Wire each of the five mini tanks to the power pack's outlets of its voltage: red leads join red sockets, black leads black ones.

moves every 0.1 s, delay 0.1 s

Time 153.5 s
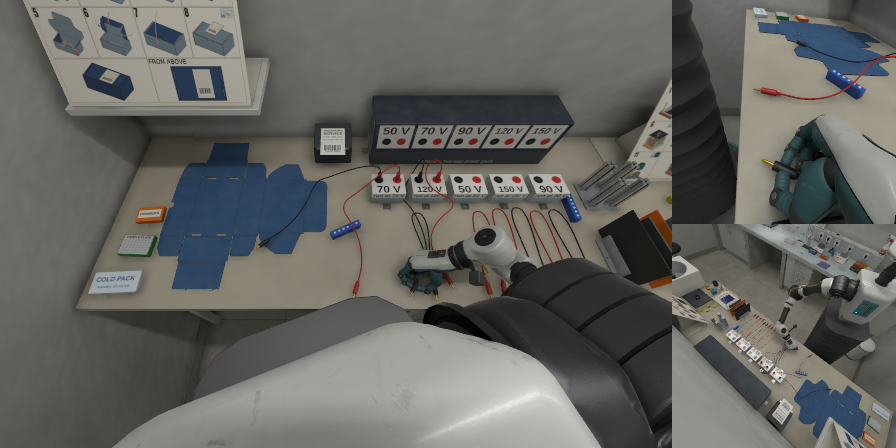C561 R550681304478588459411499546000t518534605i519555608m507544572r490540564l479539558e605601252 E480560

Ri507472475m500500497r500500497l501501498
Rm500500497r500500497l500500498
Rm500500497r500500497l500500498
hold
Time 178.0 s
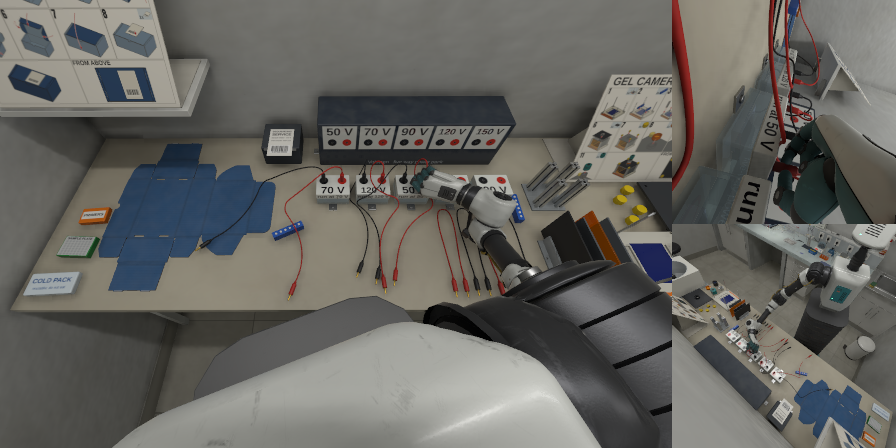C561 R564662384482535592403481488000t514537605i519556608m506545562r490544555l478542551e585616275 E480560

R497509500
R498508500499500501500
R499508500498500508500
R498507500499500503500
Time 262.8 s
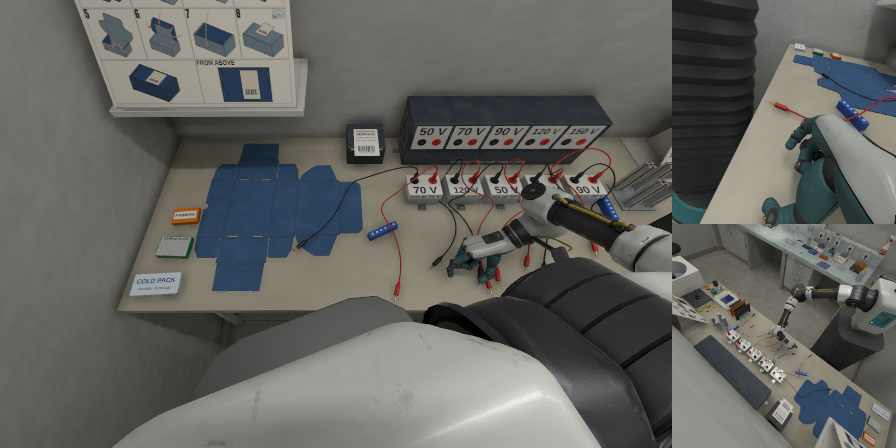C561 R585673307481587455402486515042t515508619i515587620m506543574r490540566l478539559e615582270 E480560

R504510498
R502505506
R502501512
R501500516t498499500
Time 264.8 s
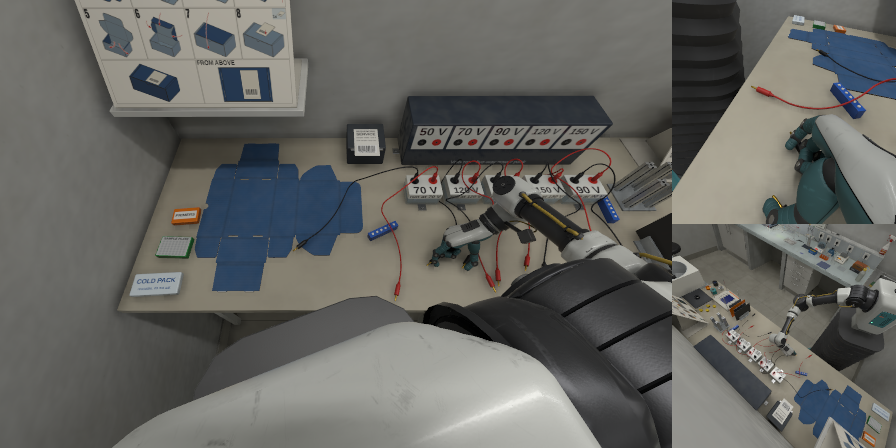C561 R578677318493588454401500514042t514507618i515586619m506543574r490540566l478539559e607596272 E480560

R509487504500526500500t502512489i501489489
R521485509500537500500t502509492i501491494
R531488514500541500500t502506498i501494499
R537493518500532500500t502509500i501495500
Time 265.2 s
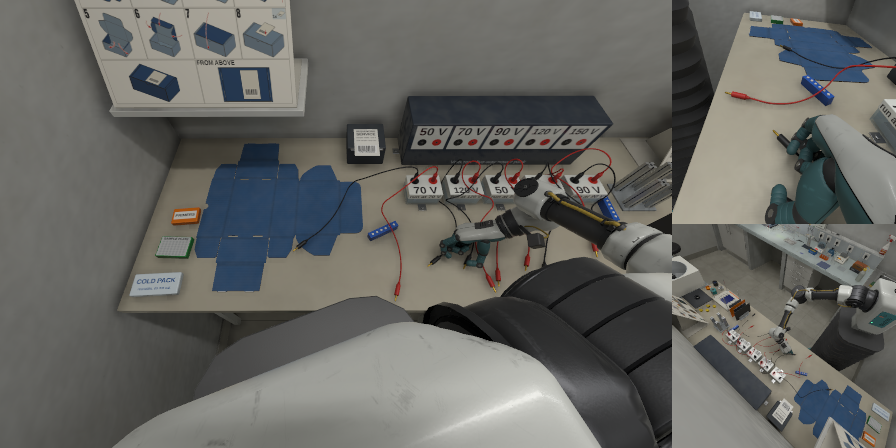C561 R582674320478588458411500546022t516521607i517572608m506543574r490540566l478539559e614583271 E480560

R536497519500518500500t501507500i501495500
R524500513t500503499i501496498
Rt501511494i503483492m500500498r500500498l501500498
Rt500499500i500498501m500500501r500500501l501500500
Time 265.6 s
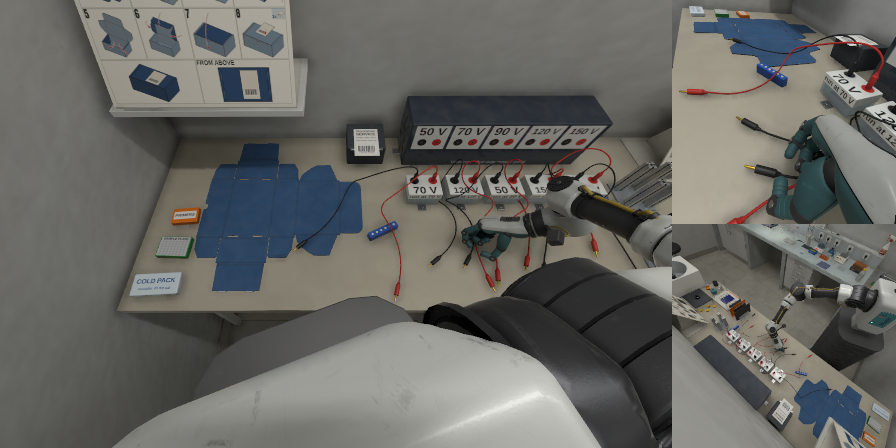C561 R593673327469588464424500565008t517530605i518562605m506543573r490540565l479539559e616577273 E480560

Rt500499500i500500501m500501501r500500501
Rt500496503i499507504l500500501
R499498500i499503501
Ri499502501
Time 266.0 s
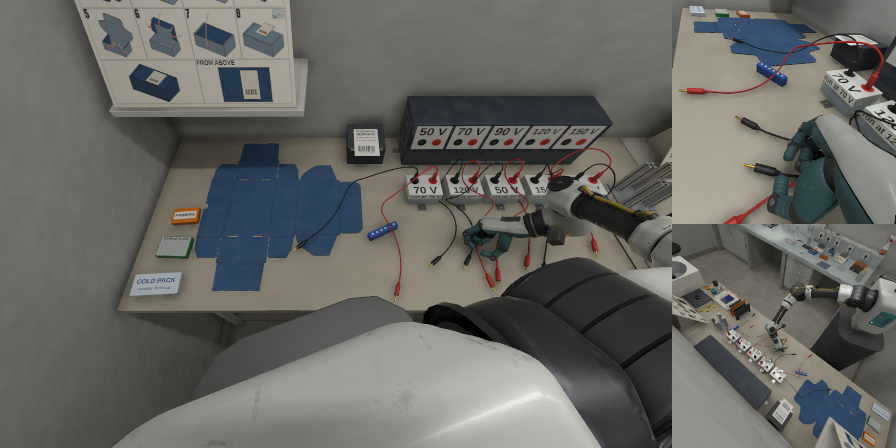C561 R593673327470588464424500565010t518529606i518564607m506544574r490540566l479539559e616577273 E480560

hold
hold
hold
hold
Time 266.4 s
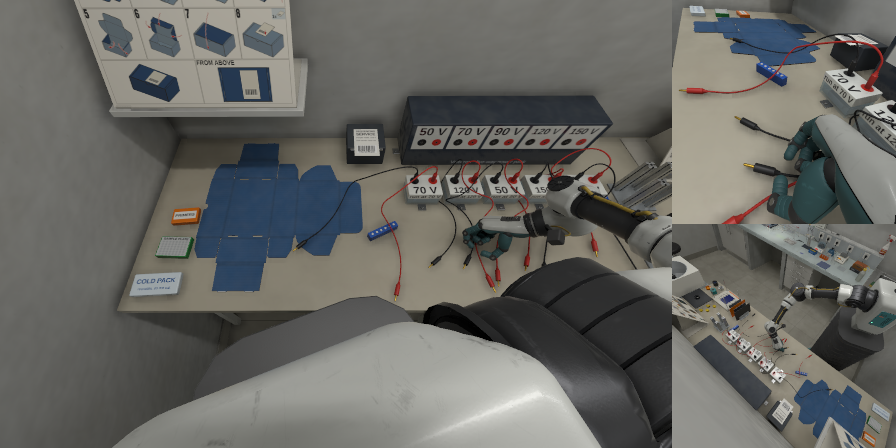C561 R593673327469588464424500565010t518529607i518565608m506544574r490540566l479539559e616578273 E480560

R492503493500495500500
R487509488500490500500
R485514487500491500500
R490514491500495500500
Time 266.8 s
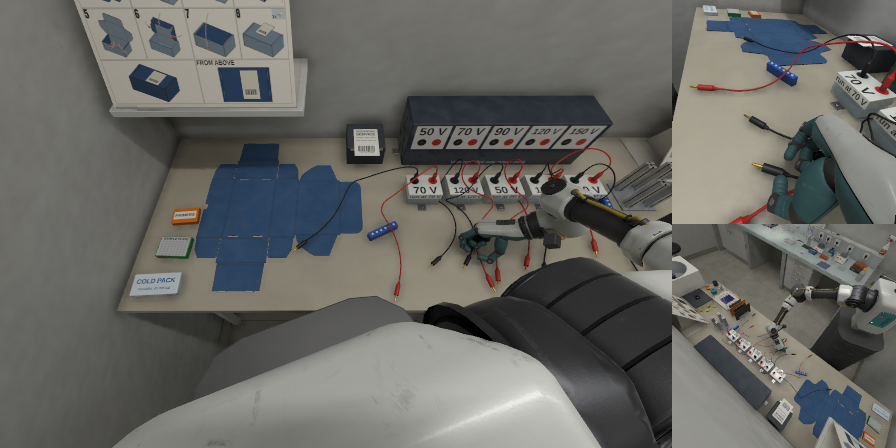C561 R590677323473588462419500558010t518529607i518565608m506544574r490540566l479539559e614582271 E480560

R495512496500498500500
R498508498
R498504500
hold
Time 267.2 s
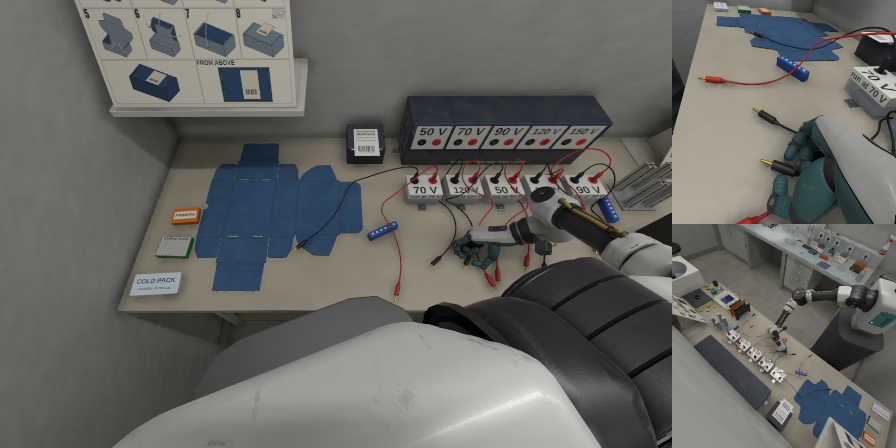C561 R589680322473588461418500557010t518529606i518565608m506544574r490540566l479539559e612587270 E480560

hold
Rt499505500i500495500
hold
hold
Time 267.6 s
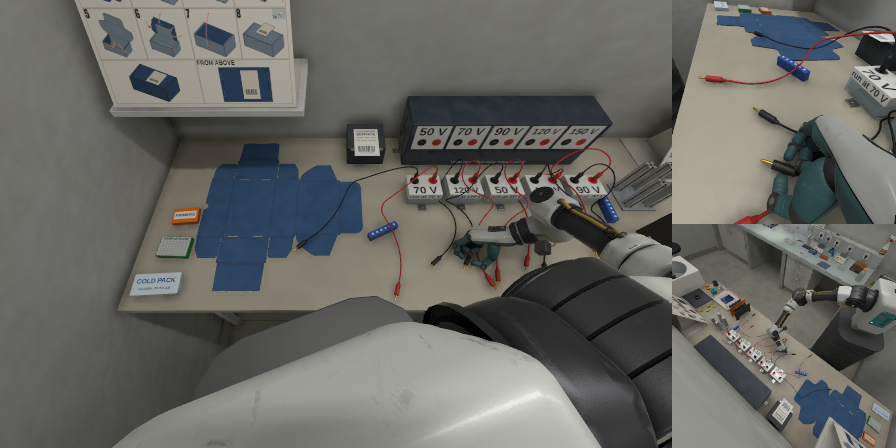C561 R589680322473588461417500556006t518532606i518561608m506544574r490540566l479539559e612587270 E480560

Ri500495500
hold
Rt499502500i500495500
Rt499499500i500499500
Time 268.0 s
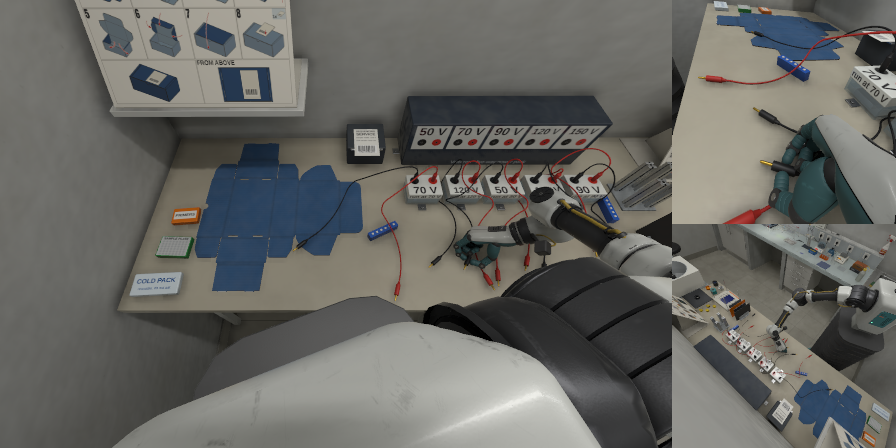C561 R589680322473588461417500556002t518534606i518558608m506544574r490540566l479539559e612587270 E480560

Rt501511494i502489494m500500498r500500498l500500499
Rt503523486i505479485m500500497r500500497l500500497
Rt504530478i507474477m500500497r500500497l501500497
Ri507474478m500500497r500500497
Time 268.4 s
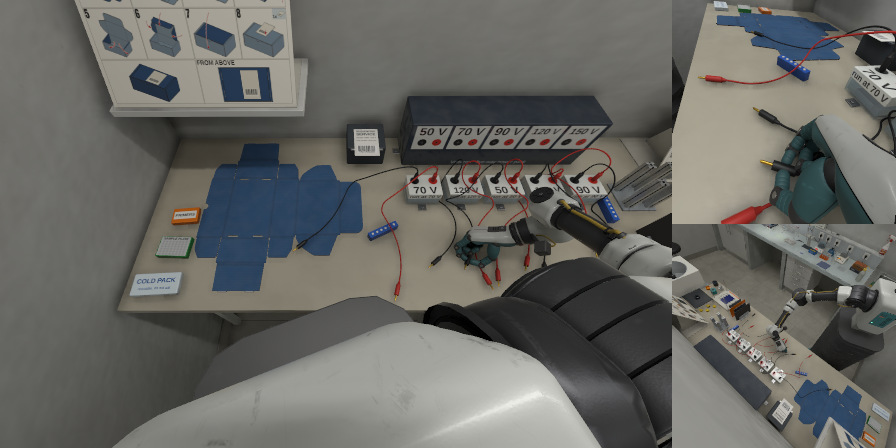C561 R589681322473588461418500557000t518536605i519556607m506544571r490540563l479539557e612587270 E480560

Rm500500497r500500497l501501498
R499499500m500500497r500500497l501501498
Rt504529478i507473477m500500497r500500497l500500498
Ri507472476m500500497r500500497l500500498
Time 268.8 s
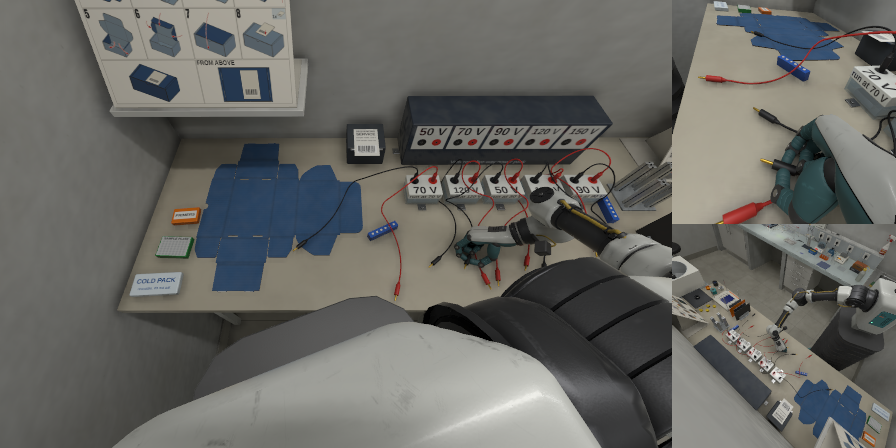C561 R589681322473588461418500557000t518537605i519556607m506544568r490540560l479540555e612587270 E480560

hold
R498490501500495498500t504529477m500500497r500501498l500501498
R496472502501485494500
R490455499499474489500t505528478i507472477m500501498
